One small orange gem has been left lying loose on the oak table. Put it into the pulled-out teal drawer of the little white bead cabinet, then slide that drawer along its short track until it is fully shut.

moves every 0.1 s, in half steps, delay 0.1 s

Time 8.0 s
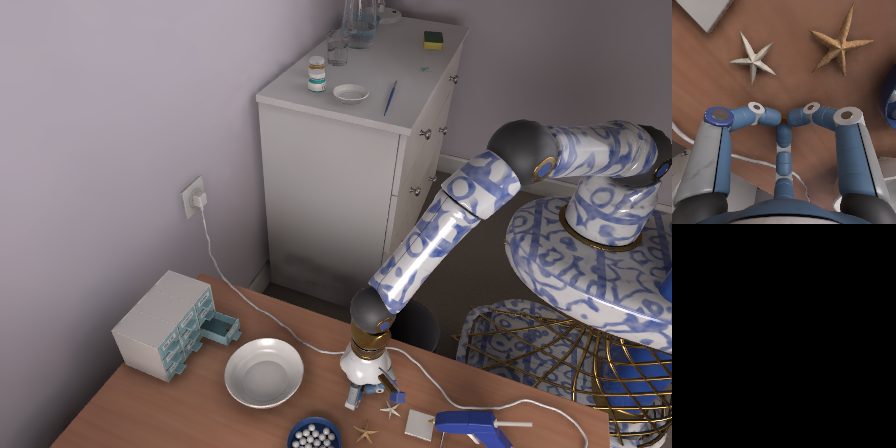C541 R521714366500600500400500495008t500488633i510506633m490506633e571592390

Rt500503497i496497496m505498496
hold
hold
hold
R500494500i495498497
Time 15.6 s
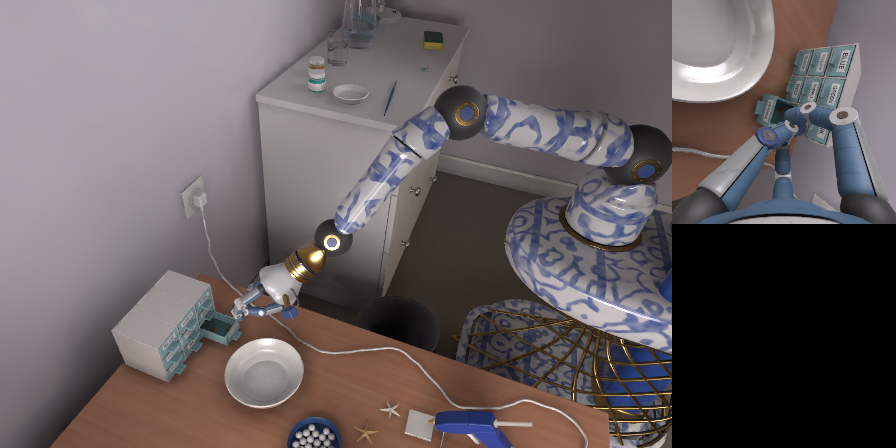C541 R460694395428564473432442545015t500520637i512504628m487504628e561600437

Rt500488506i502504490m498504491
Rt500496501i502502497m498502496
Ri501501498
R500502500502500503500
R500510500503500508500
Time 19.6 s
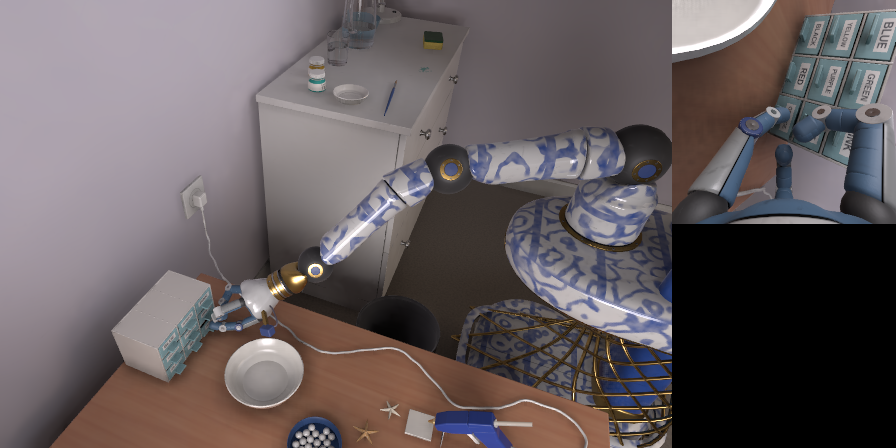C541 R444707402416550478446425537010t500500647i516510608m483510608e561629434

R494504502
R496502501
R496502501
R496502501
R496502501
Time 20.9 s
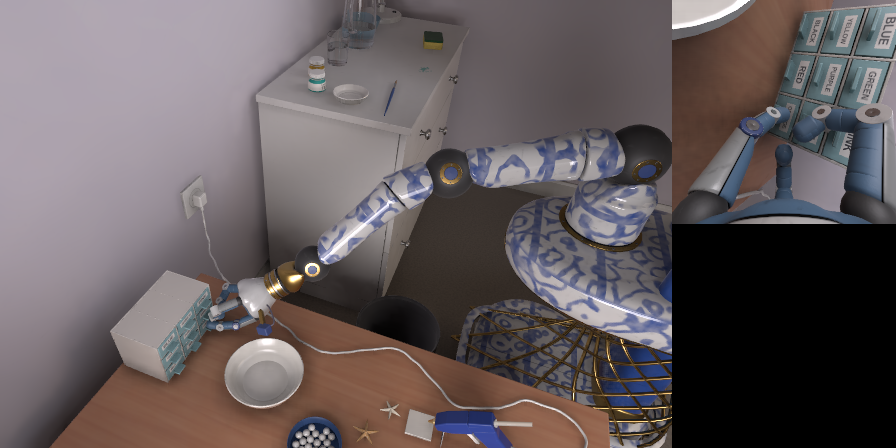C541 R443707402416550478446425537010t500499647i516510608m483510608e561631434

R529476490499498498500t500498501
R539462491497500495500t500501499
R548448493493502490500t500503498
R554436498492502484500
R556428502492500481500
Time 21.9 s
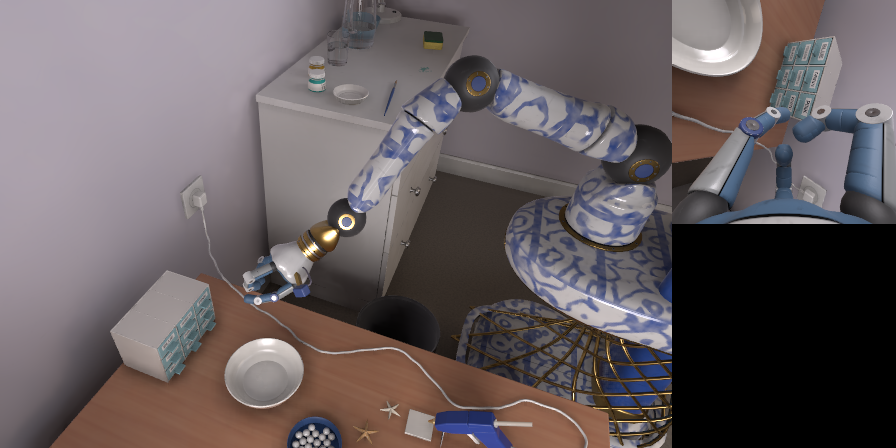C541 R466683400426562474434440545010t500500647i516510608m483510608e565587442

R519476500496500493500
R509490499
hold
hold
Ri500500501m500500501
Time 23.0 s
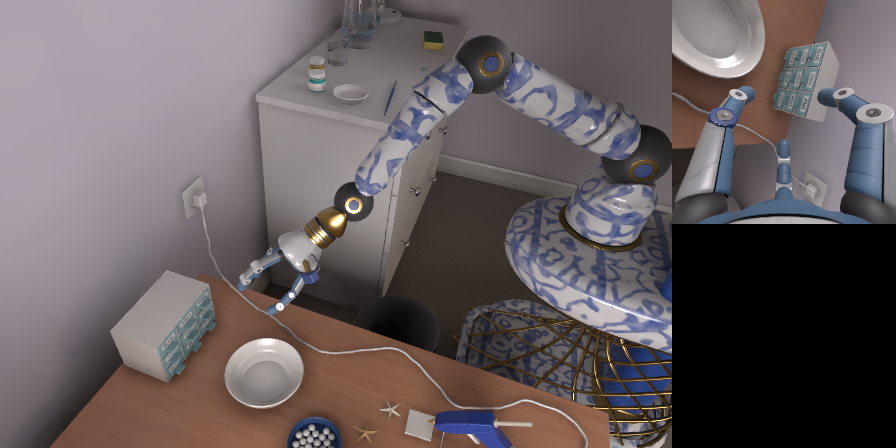C541 R470678400429565472431445546104t500441654i552530648m447530648e568581443

hold
hold
hold
hold
hold
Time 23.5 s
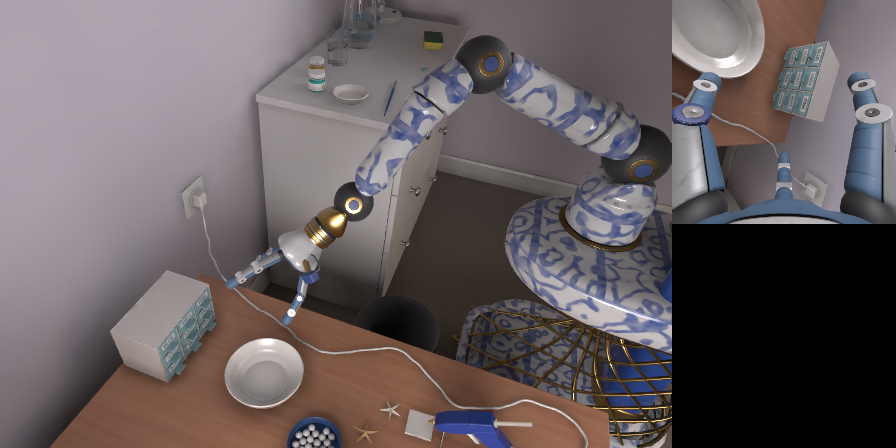C541 R470678400429565472431445546142t500418647i571541647m429541647e568581443

hold
hold
hold
hold
hold
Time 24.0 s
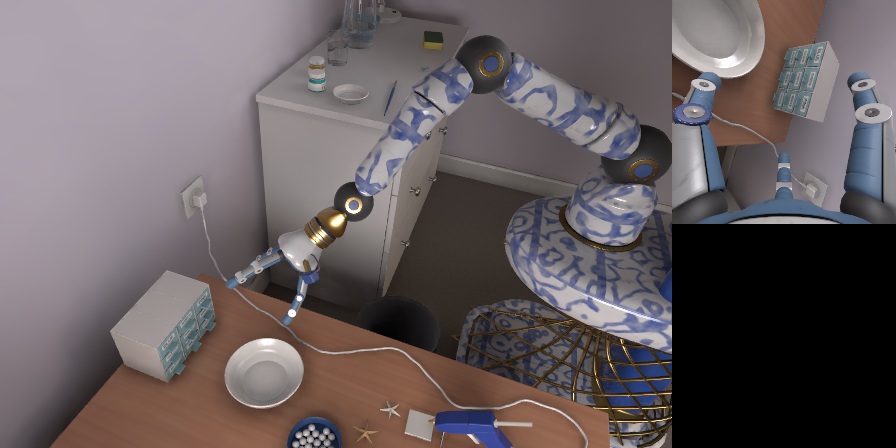C541 R470678400429565472431445546142t500418647i571541647m429541647e568581443

done
